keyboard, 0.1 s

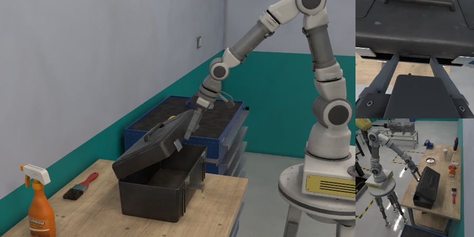R 45 498 1437, -37 92 11, 29 0 96, 70. Camera 742, 0 30 95, 100 0 0

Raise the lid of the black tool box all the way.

> a16 r17 w4 x10
